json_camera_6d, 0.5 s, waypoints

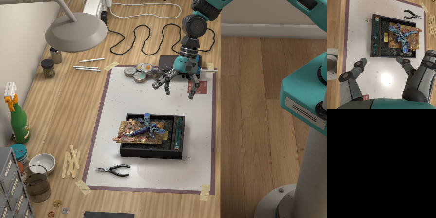R 54 -53 1815, -20 96 20, -97 -17 -16, 63, tips 0 -40 122, 19 86 109, 0 38 123, -19 86 108. Camera 1338, -3 -73 -68
{"arm": {"position": [0.054, -0.053, 1.815], "rotation": [0.122, 0.226, -0.967, -0.972, -0.172, -0.163], "gripper": 0.063, "thumb": [0.000, -0.040, 0.122], "index": [0.019, 0.086, 0.109], "middle": [0.000, 0.038, 0.123], "ring": [-0.019, 0.086, 0.108]}}

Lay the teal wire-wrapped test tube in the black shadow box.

{"done": true}
